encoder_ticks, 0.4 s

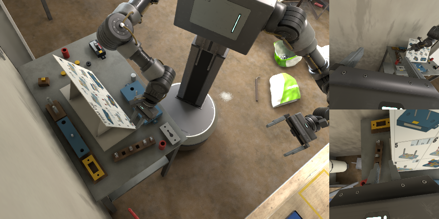R joints 96 7 -122 102 -73 -30 28, 573 -137 169, 51 -19 -84, -35 -94 0, 27. L joints -16 51 39 124 -53 13 -112, 455 400 351, 74 -64 -18, -65 -76 6, 110. Torso joints 885. Base. Camera 966 78 1231, -43 -11 -90, -42 90 9
3136,2123,663,3207,1213,1703,2367,27,1866,2623,2488,3455,1440,2199,769,110,885,0,0,2048

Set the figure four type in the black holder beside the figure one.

3034,1928,613,2935,1193,1792,2501,27,1866,2622,2487,3454,1441,2200,766,110,886,0,0,2048
